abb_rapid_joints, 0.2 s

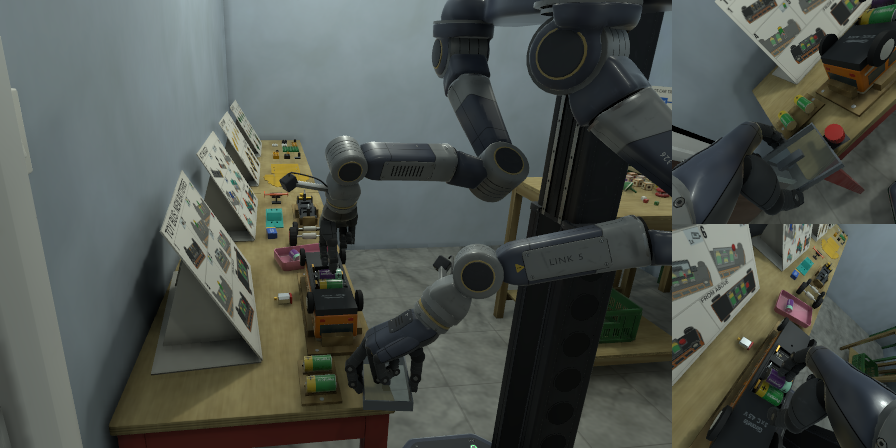R joints 91 -45 -99 86 -68 -96 96, 379 -37 129, 0 22 -97, 0 -97 -22, 46, tips 15 16 125, 24 76 125, 6 77 126, -10 40 66, -22 39 59. L joints -55 -44 35 108 14 -35 17, 323 243 46, 0 0 -100, -98 18 0, 68, tips 16 -6 124, 23 -89 126, 7 -89 125, -10 -43 56, -22 -42 51. Torso joints 720. Base. Camera 495 844 530, -13 -93 -34, -99 13 2
T_ROB_R: MoveAbsJ [91.3,-44.9,-98.6,86.0,-68.3,-95.9,95.8], vmax, fine, tool0;
T_ROB_R: g_MoveTo 45.7;
T_ROB_R: Set_thumb [14.6,15.7,124.7];
T_ROB_R: Set_index [23.9,76.2,125.4];
T_ROB_R: Set_middle [6.1,76.6,125.5];
T_ROB_R: Set_ring [-10.0,40.5,65.8];
T_ROB_R: Set_little [-21.7,39.0,59.5];
T_ROB_L: MoveAbsJ [-55.3,-44.0,34.6,107.6,13.9,-35.0,17.0], vmax, fine, tool0;
T_ROB_L: g_MoveTo 67.7;
T_ROB_L: Set_thumb [15.5,-6.4,124.3];
T_ROB_L: Set_index [23.2,-89.1,125.6];
T_ROB_L: Set_middle [6.7,-89.0,125.2];
T_ROB_L: Set_ring [-10.3,-42.6,56.1];
T_ROB_L: Set_little [-22.2,-42.1,51.0];
Set_torso [719.6];
Set_base [0.0,0.0,0.0];

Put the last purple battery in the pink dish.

T_ROB_R: MoveAbsJ [91.1,-43.6,-96.0,89.0,-64.8,-94.5,92.7], vmax, fine, tool0;
T_ROB_R: g_MoveTo 40.4;
T_ROB_R: Set_thumb [14.6,18.5,124.7];
T_ROB_R: Set_index [23.9,72.7,125.3];
T_ROB_R: Set_middle [6.1,72.9,125.5];
T_ROB_R: Set_ring [-10.2,40.4,65.0];
T_ROB_R: Set_little [-21.4,38.9,59.5];
T_ROB_L: MoveAbsJ [-55.3,-44.0,34.7,107.5,14.0,-34.9,16.9], vmax, fine, tool0;
T_ROB_L: g_MoveTo 52.7;
T_ROB_L: Set_thumb [18.6,-54.3,111.3];
T_ROB_L: Set_index [20.4,-63.0,122.6];
T_ROB_L: Set_middle [6.3,-64.0,120.2];
T_ROB_L: Set_ring [-10.7,-42.1,56.0];
T_ROB_L: Set_little [-21.8,-42.1,50.9];
Set_base [0.0,0.1,0.0];
